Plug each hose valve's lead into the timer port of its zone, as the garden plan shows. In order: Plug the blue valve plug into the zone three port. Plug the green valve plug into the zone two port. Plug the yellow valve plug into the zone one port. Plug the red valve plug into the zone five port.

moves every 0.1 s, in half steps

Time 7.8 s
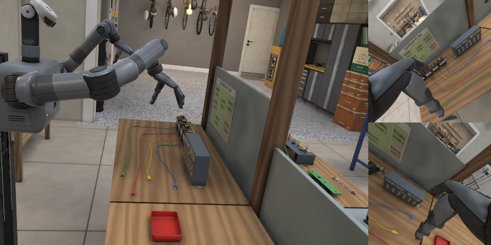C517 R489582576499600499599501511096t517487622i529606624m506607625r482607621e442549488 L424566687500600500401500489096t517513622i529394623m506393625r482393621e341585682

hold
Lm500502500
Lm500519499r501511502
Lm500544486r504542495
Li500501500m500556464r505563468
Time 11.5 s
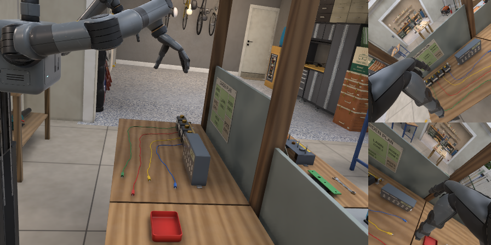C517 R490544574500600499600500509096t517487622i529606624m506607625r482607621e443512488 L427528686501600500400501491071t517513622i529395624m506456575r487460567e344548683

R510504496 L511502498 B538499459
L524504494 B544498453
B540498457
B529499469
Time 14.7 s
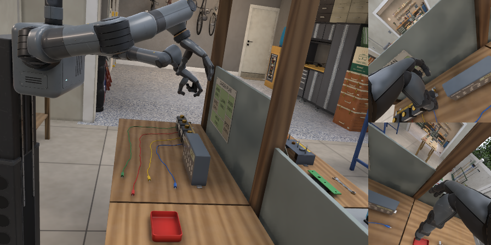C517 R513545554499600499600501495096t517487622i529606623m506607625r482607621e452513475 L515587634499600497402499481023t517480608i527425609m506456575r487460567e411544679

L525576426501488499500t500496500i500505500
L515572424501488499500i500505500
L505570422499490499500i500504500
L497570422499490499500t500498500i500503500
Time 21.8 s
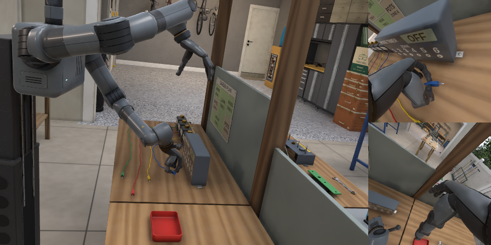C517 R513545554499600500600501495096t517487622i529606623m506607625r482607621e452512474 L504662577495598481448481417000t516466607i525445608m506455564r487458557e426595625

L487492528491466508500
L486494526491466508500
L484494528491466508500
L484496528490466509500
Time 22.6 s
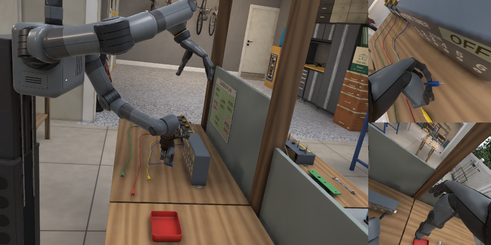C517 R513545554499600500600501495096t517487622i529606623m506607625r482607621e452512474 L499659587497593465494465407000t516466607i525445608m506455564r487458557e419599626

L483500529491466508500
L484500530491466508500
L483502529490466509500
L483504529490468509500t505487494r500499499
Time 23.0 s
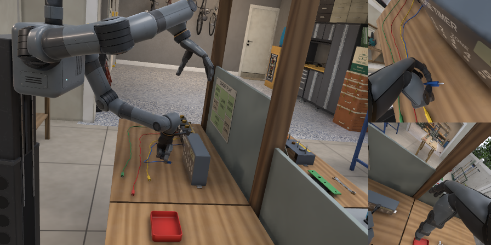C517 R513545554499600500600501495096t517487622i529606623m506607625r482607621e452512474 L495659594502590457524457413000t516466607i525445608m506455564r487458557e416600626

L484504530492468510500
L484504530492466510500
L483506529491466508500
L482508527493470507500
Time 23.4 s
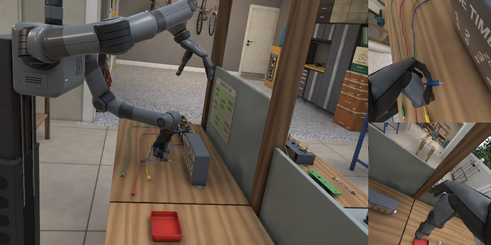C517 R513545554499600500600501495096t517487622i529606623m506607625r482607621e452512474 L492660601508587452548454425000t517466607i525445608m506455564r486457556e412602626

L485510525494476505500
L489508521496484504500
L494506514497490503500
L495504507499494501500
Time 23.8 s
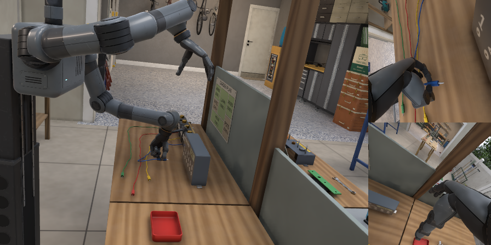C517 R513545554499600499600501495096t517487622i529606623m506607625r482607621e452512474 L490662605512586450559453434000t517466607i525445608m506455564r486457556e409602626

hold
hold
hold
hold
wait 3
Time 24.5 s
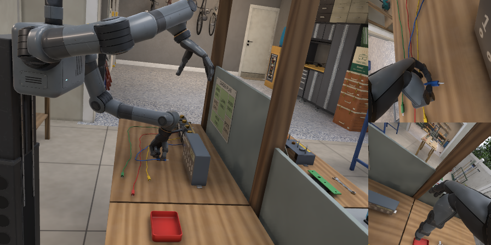C517 R513545554499600499600501495096t517487622i529606623m506607625r482607621e452512474 L489662605512585449560453435000t517466607i525445608m506455564r486457556e409603626

hold
L517500501
L532498503499500499500e531488504
L545496502500500497500
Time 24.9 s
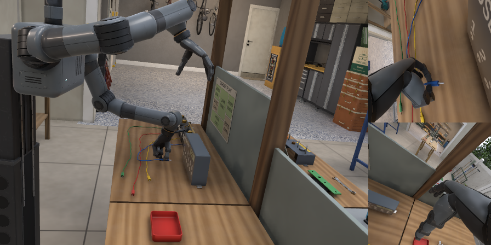C517 R513545554499600500600501495096t517487622i529606623m506607625r482607621e452512474 L494662606512585449559453435000t517466607i525445608m506455564r486457556e413601626

L552498504
L559498503500502497500
L558496504
L545496505
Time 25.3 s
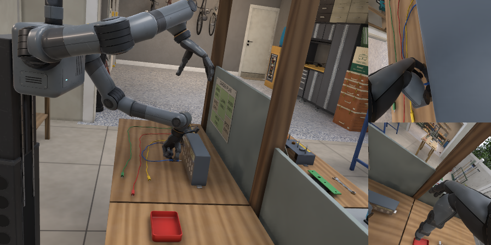C517 R513545554499600499600501495096t517487622i529606623m506607625r482607621e452512474 L506661607513585449558452434000t517466607i525445608m506455564r486457556e424596624

L532498506
L521500505
L514500504
L513500502
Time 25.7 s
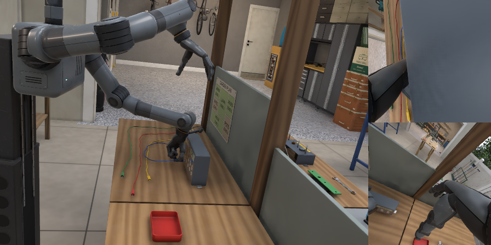C517 R513545554499600499600501495096t517487622i529606623m506607625r482607621e452512474 L511662608513585449558452434000t517466607i525445608m506455564r486457556e430593623

L511500501
L511498501
L508498500
L508498500
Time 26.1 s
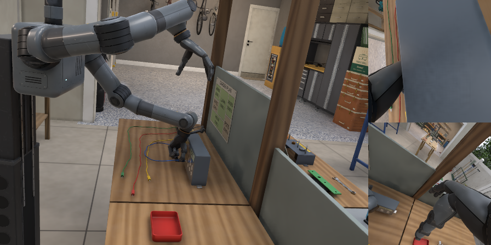C517 R513545554499600500600501495096t517487622i529606623m506607625r482607621e452512474 L512662608513585450558452434000t517466607i525445608m506455564r486457556e432592622

L511498501
L511498501
hold
hold
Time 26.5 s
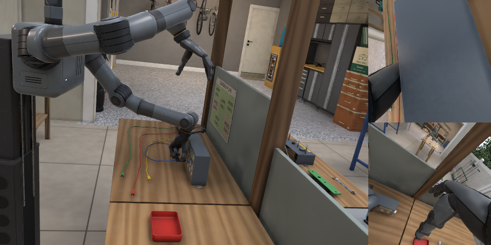C517 R513545554499600499600501495096t517487622i529606623m506607625r482607621e452512474 L513661608513585450558452434000t517466607i525444608m506455564r486457556e433591622

Li499513492
L506498500500500497500t505485493i499515490r500500501
L506498500500496494500t506480489i499520485
L508498500502494490500t506479488
L510498499502494487500t506478488i498522484
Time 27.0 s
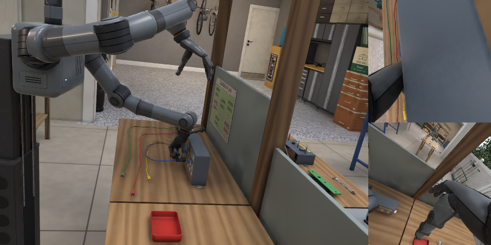C517 R513545554499600499600501495096t517487622i529606623m506607625r482607621e452512474 L514661608517585450558450435000t516465607i525444608m506455564r486457557e431592622

L511498501504492486500
L516496499502492487500
L518496499501494489500
L523494501502496490500
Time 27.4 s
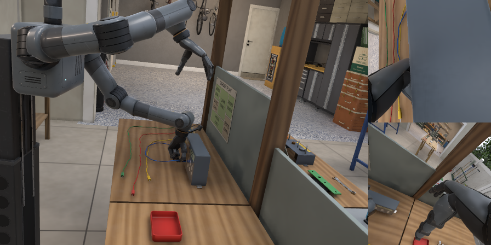C517 R512545554499600499600500495096t517487622i529606623m506607625r482607621e452512474 L515662608527584453557447438000t515464606i525444609m506455564r486457557e427595623

L524494500502496490500
L523494498502498493500
L523492498502498493500
L521492497t507481488i498522484
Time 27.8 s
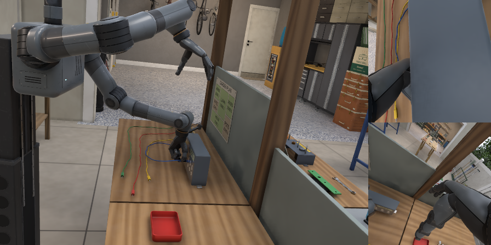C517 R512545554499600499600500495096t517487622i529606623m506607625r482607621e452512475 L516661608532583455557445439000t514463606i525444609m506455564r486457557e427595622

hold
hold
L524492497500500494500
L524492497
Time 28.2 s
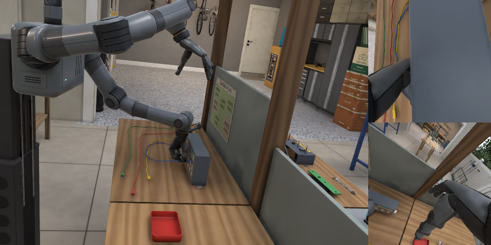C517 R512545554500600499600500495096t517487622i529606623m506607625r482607621e452512475 L517661608533583455557444439000t512462605i525444609m506455564r486457557e427595622

L524492497500500494500
L523490495500500494500
L517492495
L510494496
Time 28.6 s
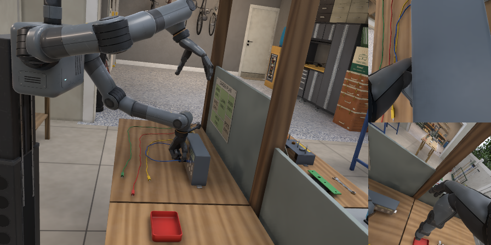C517 R512545554500600499600500495096t517487622i529606623m506607625r482607621e452512474 L517661608535582456556443440000t512461605i525444609m506455564r486457557e426596622

L502494496
L496496496
L496496496
hold
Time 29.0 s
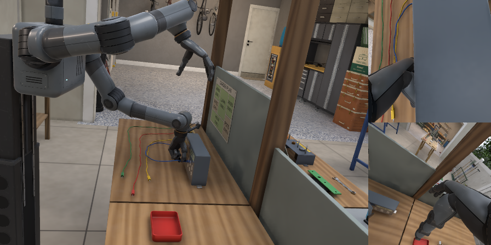C517 R513545554499600499600501495096t517487622i529606623m506607625r482607621e452512474 L517661608536582455555443440000t513462606i525444609m506455564r486457557e424597623

L496498496
R497498500
L497496497
hold
L499498499
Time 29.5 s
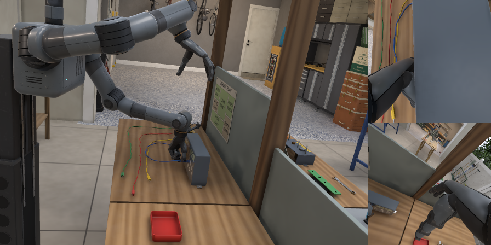C517 R513545554499600499600501495096t517487622i529606623m506607625r482607621e452512475 L517662608536582455555443439000t513463606i525444609m506455564r486457557e424597623

hold
hold
hold
L500500500
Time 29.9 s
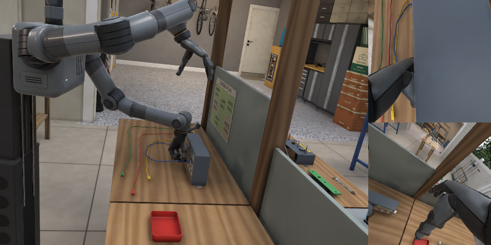C517 R513545554499600499600501495096t517487622i529606623m506607625r482607621e452512475 L517662608536582455555443439000t513463606i525445609m506455564r486457557e424597623

hold
L499498499
hold
Lt507481489i498520486
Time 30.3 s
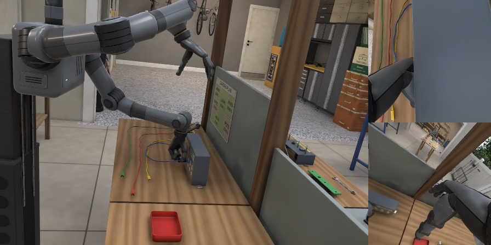C517 R513545554499600499600501495096t517487622i529606623m506607625r482607621e452512475 L517662608536582455555443439000t512463606i525445609m506455564r486457557e424597623

Lt503491495i499510494
Lt500501500i500501500
Li500499500
Lt501501500i500499500
R499500499 Lt501501499i500498499
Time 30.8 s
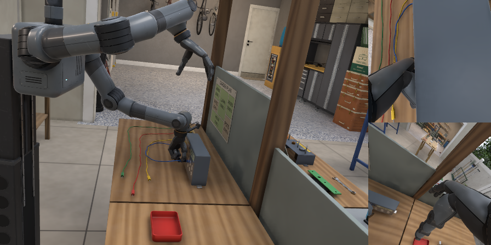C517 R513545554499600499600501495096t517487622i529606623m506607625r482607621e452512475 L517661608536582455555443439000t512465606i525443609m506455564r486457557e424597623

Lt500503499i500497499
Lt503509500i501491499m500501504r500502504
Lt504509502i501490500m500502507r500502506
Lt504505502i501494500m500502507r500502507
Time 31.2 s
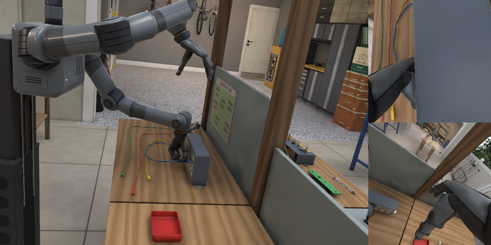C517 R513545554499600499600501495096t517487622i529606623m506607625r482607621e452512475 L517661608536582455555443439012t515473607i526434609m506457569r487459561e424597623

Lt502502501m500500506r500501505
L494492500t501500500m500499505r500501504
L486480496t501501500i500499500
L472468490503508500500
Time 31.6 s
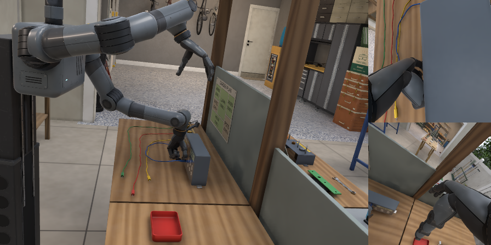C517 R513545554499600499600501495096t517487622i529606623m506607625r482607621e452512475 L514659608536582455555443439013t517474607i526433609m506456574r487460566e422598623

L457460485507518499500t501501500
L447462480510526496500t500501500
L449472479511532498500t500501500
L453482478511534498500
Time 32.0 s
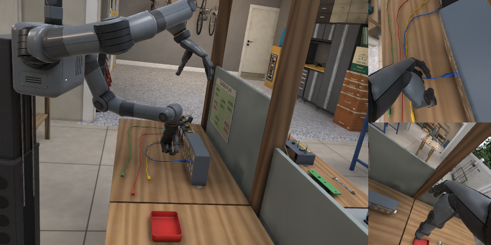C517 R513545554499600500600501495096t517487622i529606623m506607625r482607621e452512475 L503652603528585455539447425014t517475607i526432609m506456575r487460566e413601627

L459488478513534496500
L457492479514534498500e470502527
L457494477513534496500
L459494478511534498500
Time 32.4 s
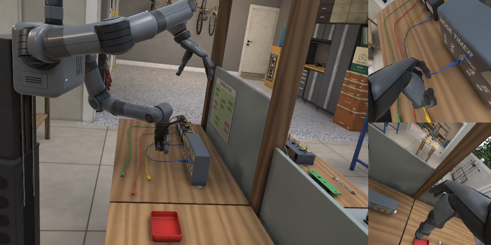C517 R513545554499600500600501495096t517487622i529606623m506607625r482607621e452512475 L494650599519589458517455412015t517475607i526432609m506456575r487460566e406602632

L459496478511534498500
L460498480513534496500
L460498480513534496500
L460500477511534498500
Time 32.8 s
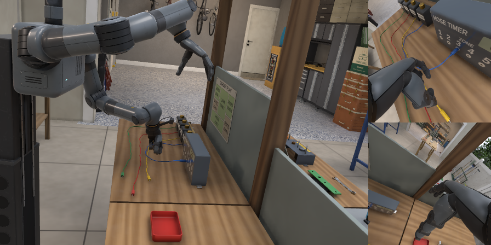C517 R513545554499600500600501495096t517487622i529606623m506607625r482607621e452512475 L484650594511592463492464407015t517475607i526432609m506456575r487460566e400601636

L460502477513534496500e486492526
L459504478513534496500e487490528
L457504479511534498500
L459506478511534498500
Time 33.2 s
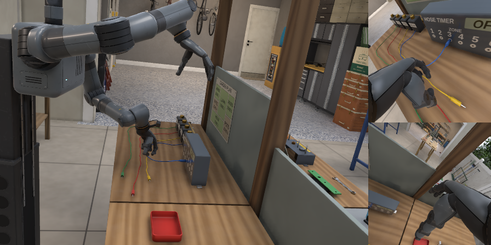C517 R513545554499600500600501495096t517487622i529606623m506607625r482607621e452512475 L475651590505595470468473409015t517475607i526432609m506456575r487460566e397600642

L459508478513534496500
L459510478513534496500
L459510478513534496500
L457512477513534496500e499490517
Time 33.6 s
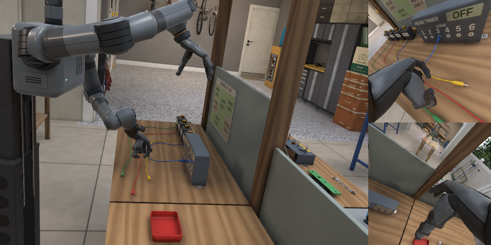C517 R513545554499600500600501495096t517487622i529606623m506607625r482607621e452512475 L466653585502598479445484418015t517475607i526432609m506456575r487460566e395598646

L457514477513534496500e502490517
L460516477511534498500
L459518478511532498500
L460520480511530498500
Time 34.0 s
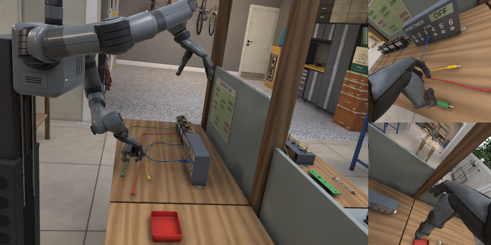C517 R513545554499600499600501495096t517487622i529606623m506607625r482607621e452512475 L456657581500599489426492434015t517475607i526432609m506456575r487460566e395596649

L465520483510526499500
L472522484509522498500
L477524486506518497500
L483520491504512499500
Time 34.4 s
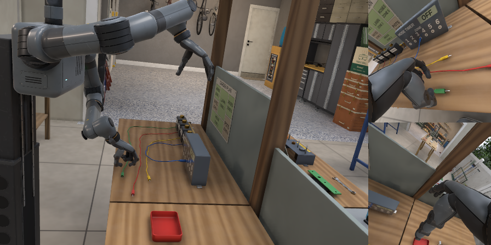C517 R513545554499600499600501495096t517487622i529606623m506607625r482607621e452512475 L451662578501600495416498446015t517475607i526432609m506456575r487460566e394596649

L490514495503508500500
L494508497
hold
hold
L499502501
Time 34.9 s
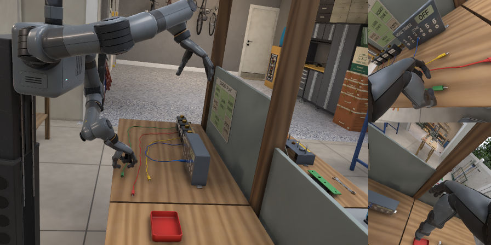C517 R513545554499600499600501495096t517487622i529606623m506607625r482607621e452512475 L450663577500600496415498448015t517475607i526432609m506456575r487460566e394596649

L497510503500496500500e504500499
L496520504500492500500
L496528504500492500500
L494532503500494500500
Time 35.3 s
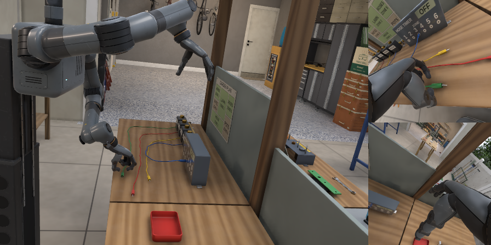C517 R513545554499600499600501495096t517487622i529606623m506607625r482607621e452512475 L449668578500600496417498444015t517475607i526432609m506456575r487460566e394597647

L497528500500496500500
L499520499
L500512500
L499508501
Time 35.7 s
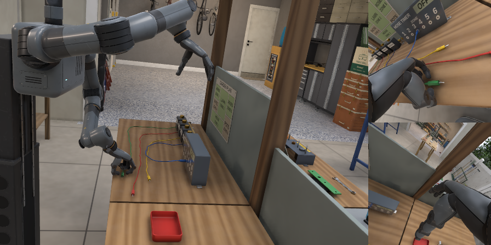C517 R513545554499600499600501495096t517487622i529606623m506607625r482607621e452512475 L449672578500600496418498443015t517475607i526432609m506456575r487460566e394598646

hold
hold
Lt500498500i500502500
Lt500495500i500504500
hold
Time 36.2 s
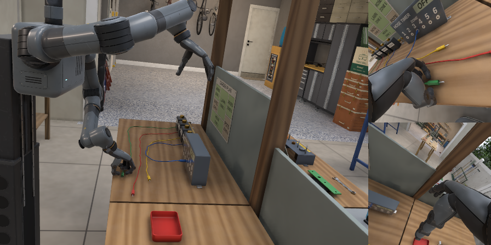C517 R513545554499600499600501495096t517487622i529606623m506607625r482607621e452512475 L448672578501600496418498443011t517472607i526434608m506456575r487460566e393598646

Li500504501
Li500504501
Lt500499500i500504500
L500502500t500499500i500505500
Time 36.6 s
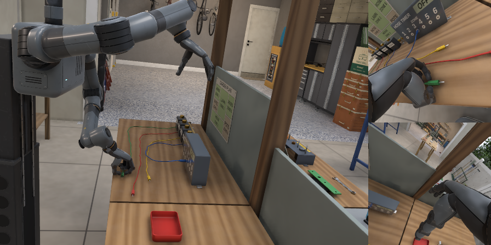C517 R513545554499600499600501495096t517487622i529606623m506607625r482607621e452512475 L448672578501600496418498443006t517470607i525439608m506456575r487460566e393598646

Lt500498500i500505500
Lt500497500
Lt500497500i500504500
Lt500499499i500502499
Lt501494497i500506496m500500498r500499498
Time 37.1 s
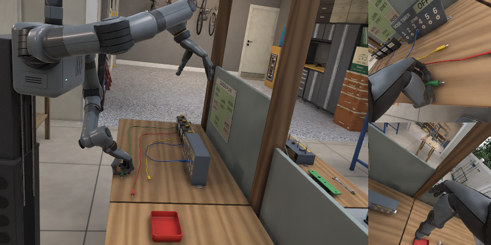C517 R513545554499600499600501495096t517487622i529606623m506607625r482607621e452512475 L448672578501600496418498443002t517468607i525443609m506456575r487460566e393598646

Lt502489494i499511493m500500497r500500497
Lt502487494i499511493
Lt502487495i499512494m500500497r500500497
Lm500500497r500500497
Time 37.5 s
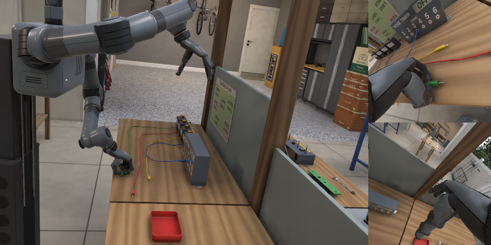C517 R513545554499600499600501495096t517487622i529606623m506607625r482607621e452512475 L448672578500600496418498443000t517466606i525445607m506456572r487460563e393598646

Lt503487495m500500497
Lm500500497r500500497
Lm500500497
L500498500500498500500
